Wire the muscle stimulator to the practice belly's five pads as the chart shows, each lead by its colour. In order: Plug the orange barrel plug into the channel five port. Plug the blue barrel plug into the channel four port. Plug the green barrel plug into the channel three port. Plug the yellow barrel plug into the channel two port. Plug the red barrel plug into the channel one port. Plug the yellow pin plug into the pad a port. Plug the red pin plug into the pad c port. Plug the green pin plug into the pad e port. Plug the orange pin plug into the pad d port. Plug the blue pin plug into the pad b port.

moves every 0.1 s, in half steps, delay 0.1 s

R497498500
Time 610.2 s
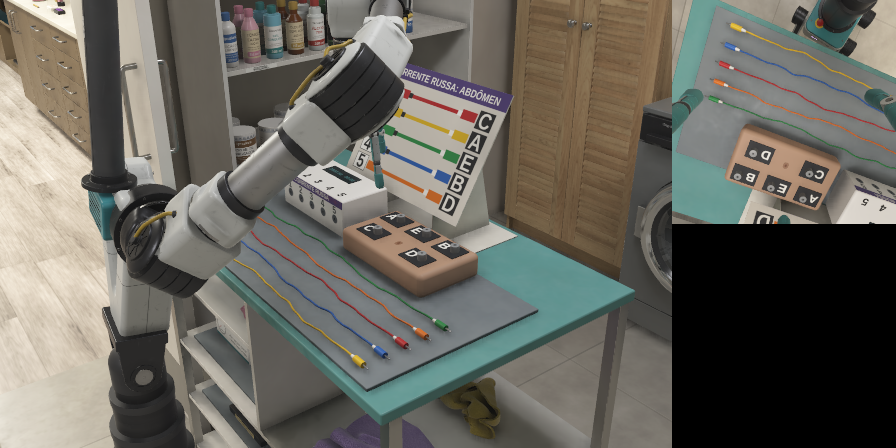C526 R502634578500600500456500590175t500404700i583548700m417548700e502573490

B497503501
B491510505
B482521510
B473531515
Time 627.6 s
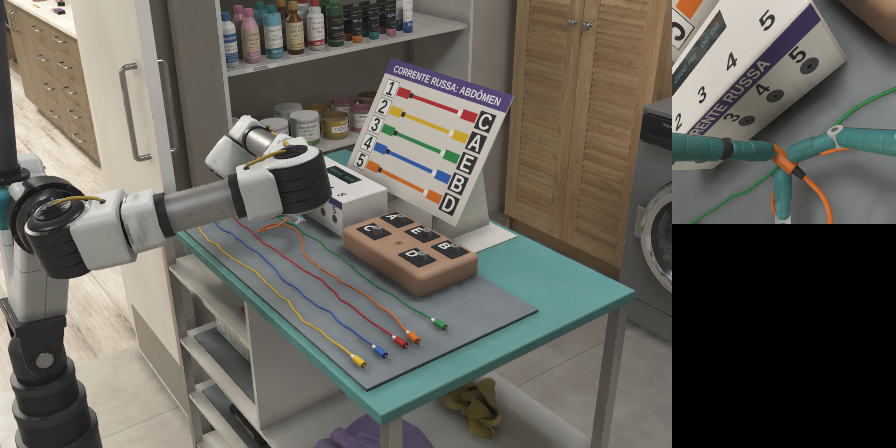C526 R470698657545570555462571441013t500485666i509504667m488506666e477625541

R552506451511542497500
R547514467511540497500
R540524489508534497500
R533532507508526497500
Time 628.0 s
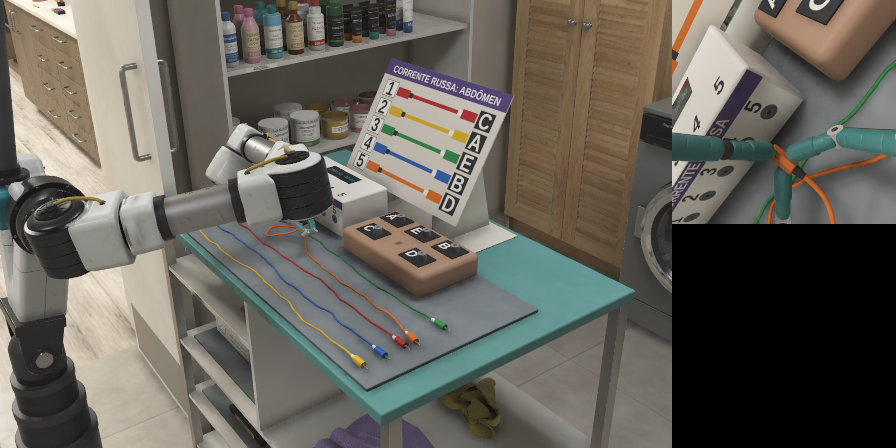C526 R481700648559566547449575458012t500485666i509504667m488506666e478627539

R527528516504518499500
R521520516
R514510511501506499500
R507504507
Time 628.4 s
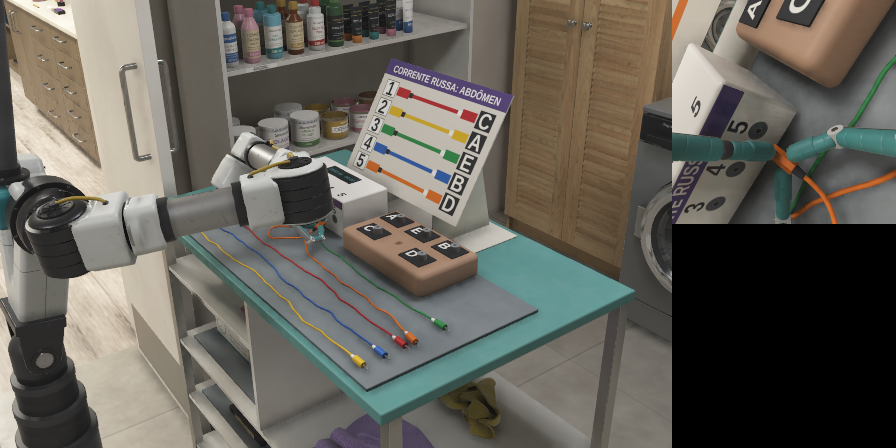C526 R486704650563564543447576464012t500485666i509504667m488506666e478631543

hold
R499500501
hold
hold
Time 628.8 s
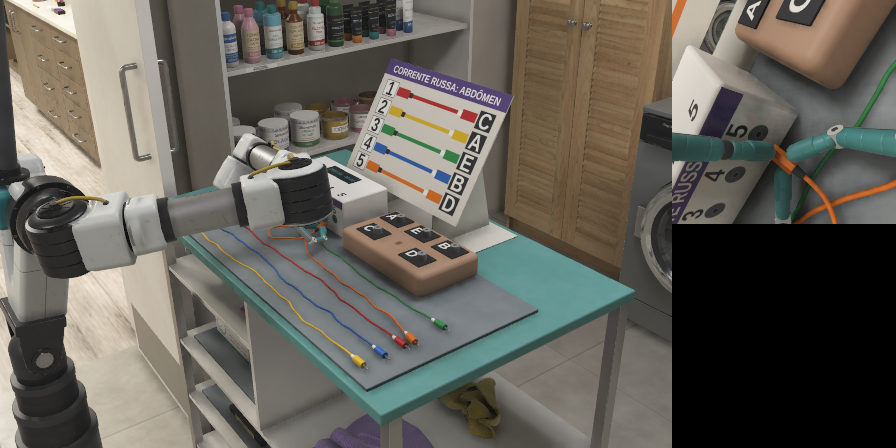C526 R486704651564564543447577465013t500485666i509504667m488506666e478631543

hold
R501498501500498500500
R507498504
R510498504499498501500
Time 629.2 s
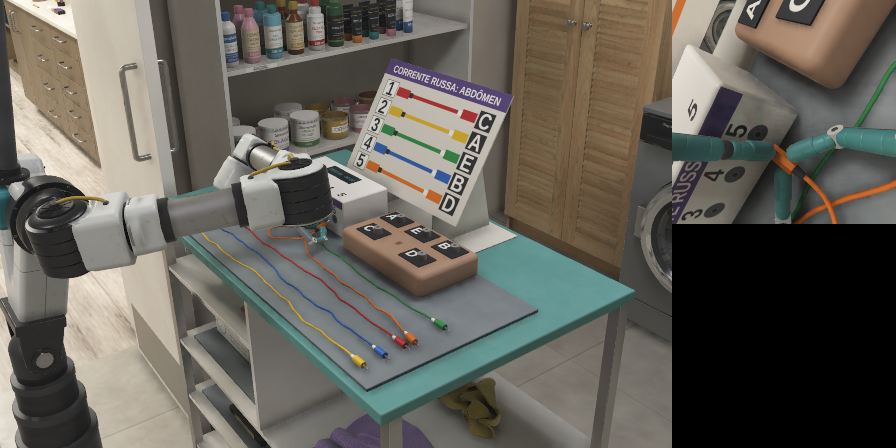C526 R487704651563564543447577464013t500485666i509504667m488506666e478631543

R508498506
R504498504
hold
hold
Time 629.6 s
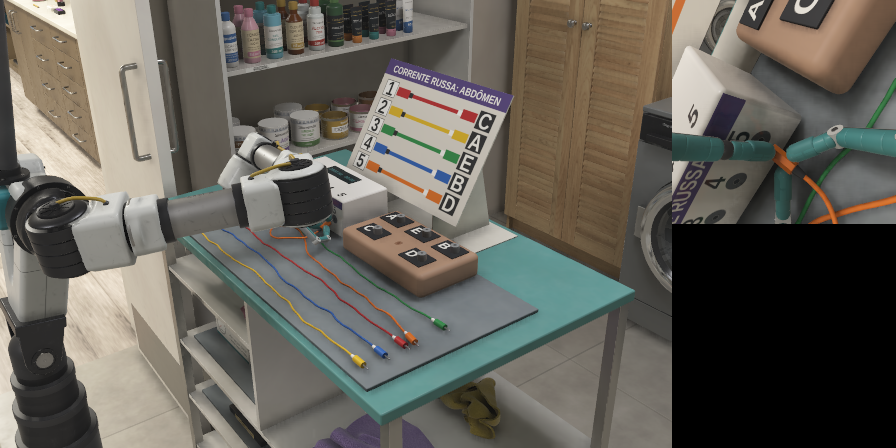C526 R488704652563565543447576463013t500485666i509504667m488506666e478631543

hold
R500496503
R504496504500500497500i487495493m513496494
R506496506
R506498506
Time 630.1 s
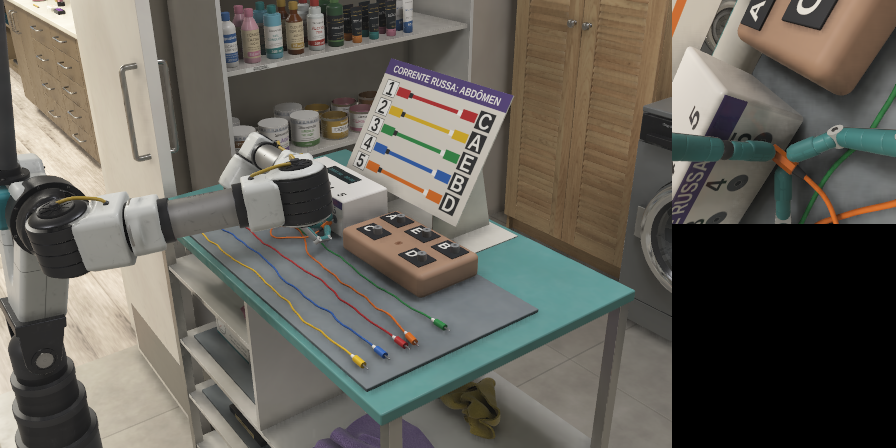C526 R489704652563564543447577464012t500485666i509505667m488506666e478631543

R504498504
R501498504500500500500
hold
R499496501
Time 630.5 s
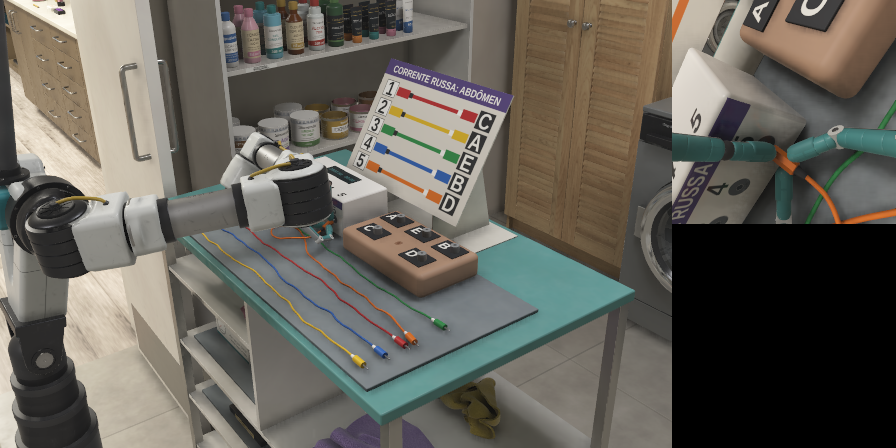C526 R490704653563564543447577464012t500486665i509505667m488507666e478632543

hold
hold
R500494503504500493500
R500492503510500484500e501502499
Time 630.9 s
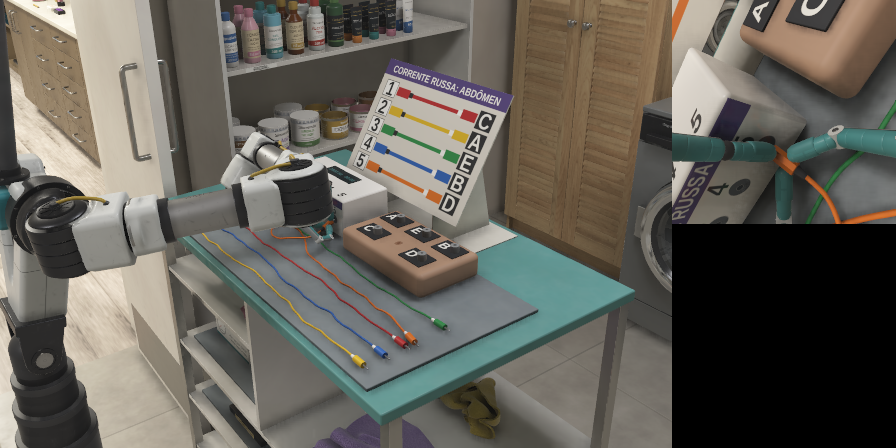C526 R490704653564564543448577464012t500486665i509505667m488507666e478632543

R500490503516500476500e501506501
R500486503518500473500e500510506
R499484501521500470500e499516510
R500484503521500470500t500501499i488493492m511493494
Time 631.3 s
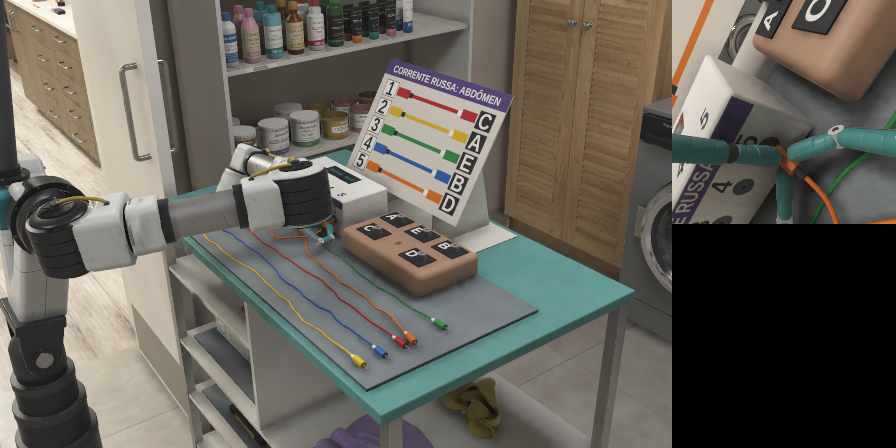C526 R490702653571550549459587472008t500492662i509505667m489507666e478633544

R500486506520500469500e499516516
R501486507520502472500e489476542
R507490507513502479500i488496494e487460541
R508490508t500503499i486495493m513495495e490464530
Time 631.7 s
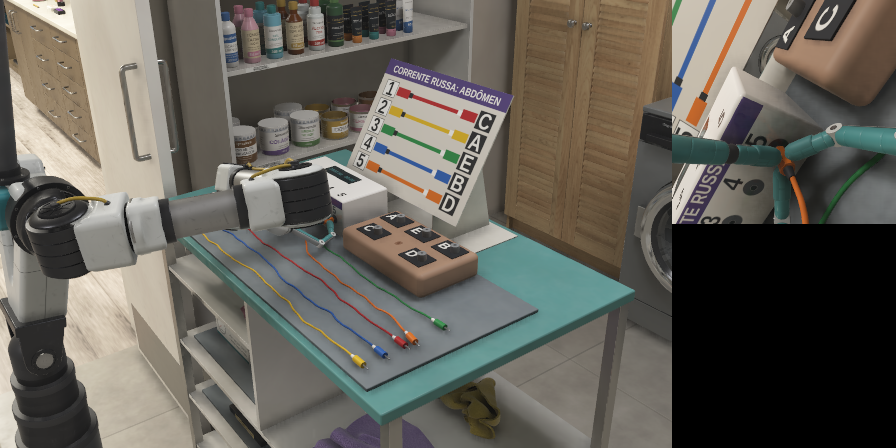C526 R491700654577534553472594481008t500491662i510503666m489504665e477634547

R510492507e496484510
Ri486494494e500494500
R504496504500500500500
R500496500m513494495
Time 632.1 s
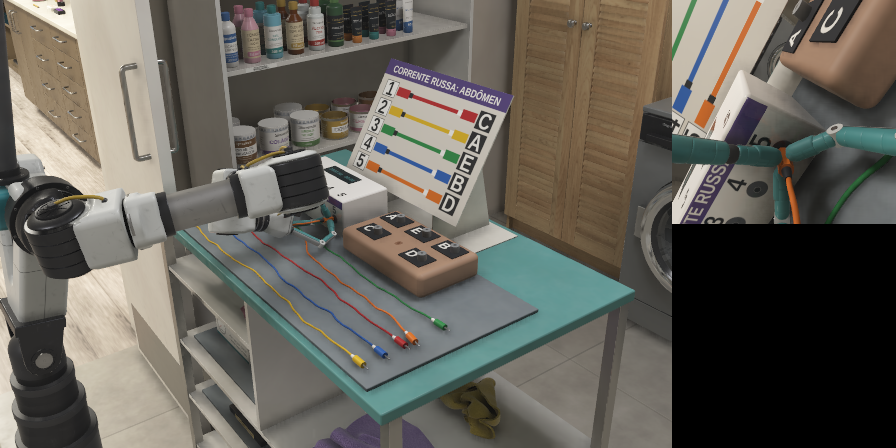C526 R491699654579531554475595482008t500491662i509503666m489505665e476630551

hold
R500496500t500503499i485494493
Rm514494494
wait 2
Rt500503499i487495493m512495494
Rt500499502i494499497m506499498
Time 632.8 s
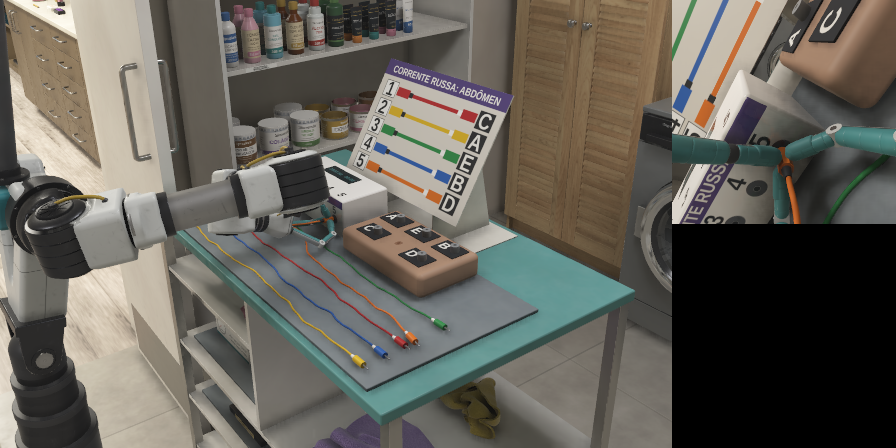C526 R491699654578531554475595482008t500491663i509503667m489504666e476630550

Rt500494504i502504500m499503501
Rt500492504i505505500m497504501
Ri506505500m496504501
Rm497503501
R496500501i501501500m499501500
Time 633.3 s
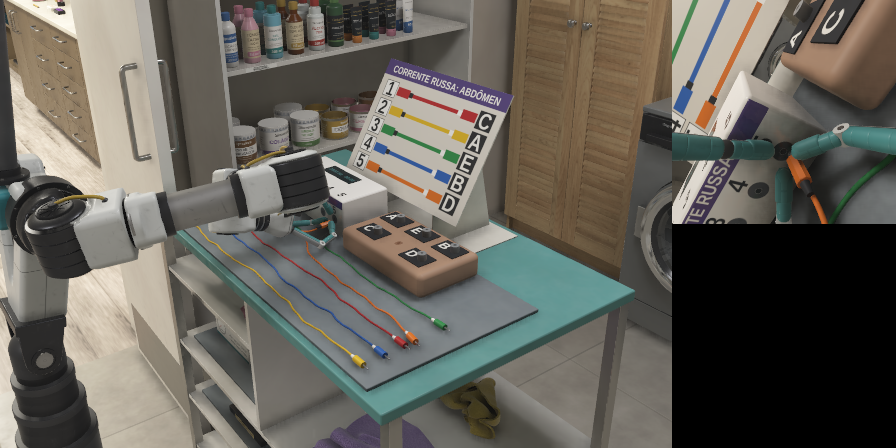C526 R491699654579531554475595482021t500483668i514508667m485509667e476629550

R496504501e499498504
R493506501m501499500e497498508
R490508499e497496508
R489506497e497498508
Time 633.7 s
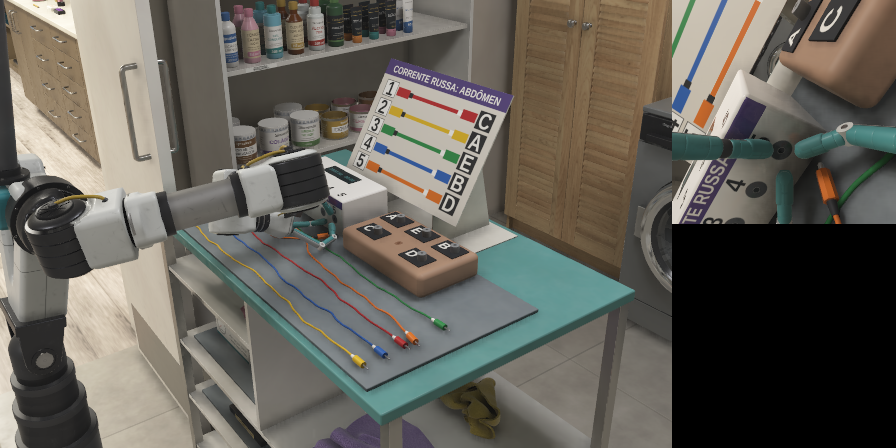C526 R491700654579531554475595482021t500483668i515509667m485509667e475629552

hold
hold
hold
hold
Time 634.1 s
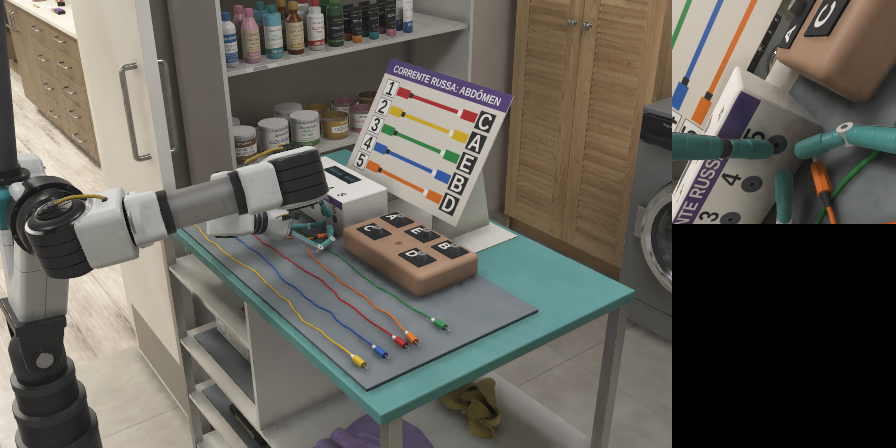C526 R490701654579531554475595482021t500483668i515509667m486509667e475629553

Rt500498500i502501500m498501500
Rt500496500i503502500m496502500
hold
hold
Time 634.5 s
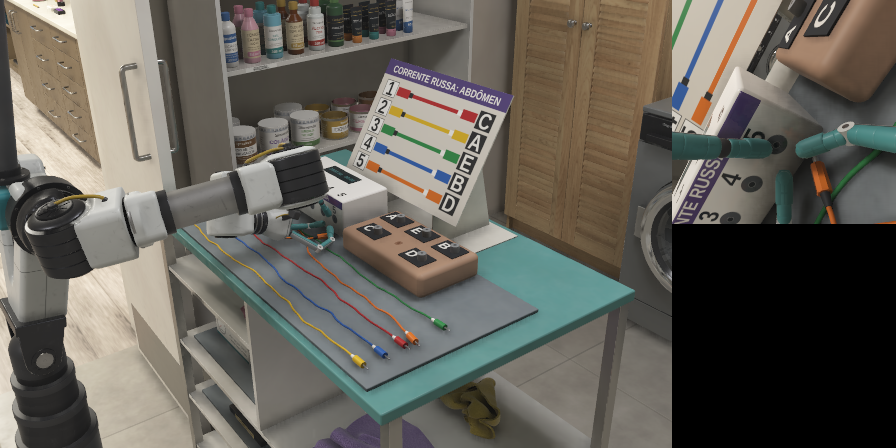C526 R490701654579531554475595482025t500481668i516510667m484510667e475628553

hold
R496498499
hold
R490496496
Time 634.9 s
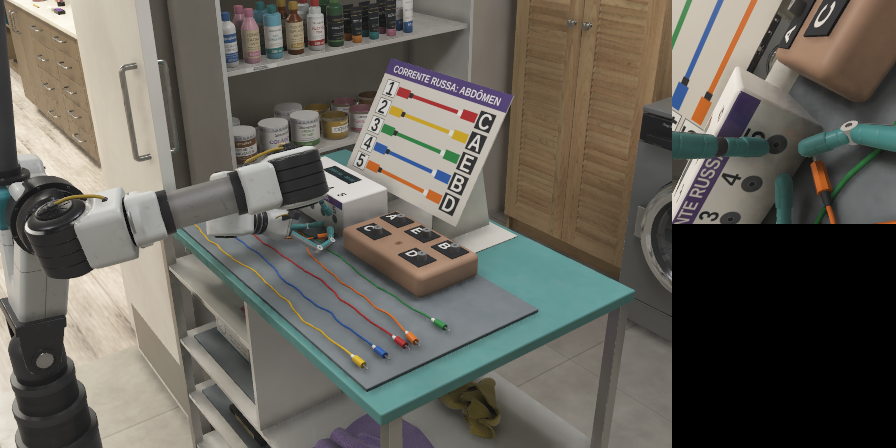C526 R490701653579531554475595482029t500479668i518511667m482511667e475628553

R484494493
R475486486
R469476480
R463464477
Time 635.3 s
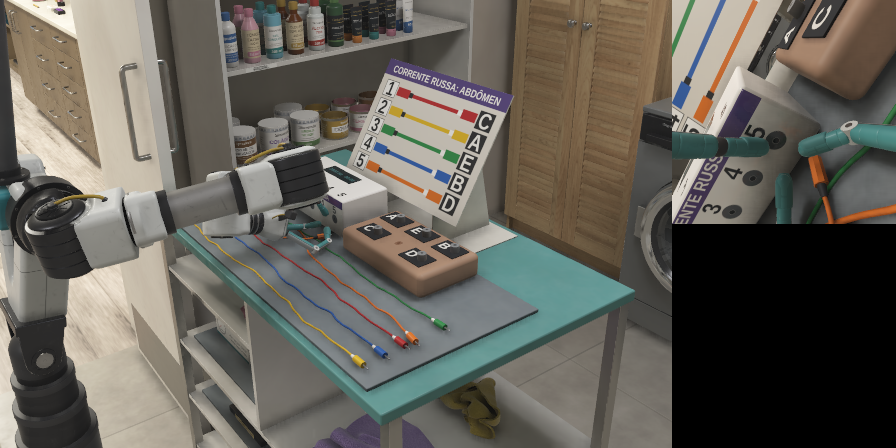C526 R487699651578531554475595482029t500479668i518511667m482511667e475628552

R463458477e497474492
R469462483
R480472489
R487484496
